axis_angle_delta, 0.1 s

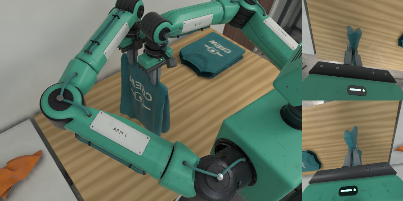R 455 150 395, -1 0 -100, -11 99 0, 6. L 590 162 395, 0 1 -100, 10 -100 -1, 8. Base. Camera -27 489 989, 53 -35 -77, -55 -83 0

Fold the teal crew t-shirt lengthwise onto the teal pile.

right position: 2.3 0.6 0.2; rotation: 0.41 -0.91 0.05 0.2; gripper: 0.4
left position: 2.3 0.6 0.3; rotation: -0.55 -0.50 0.67 0.7; gripper: 0.4
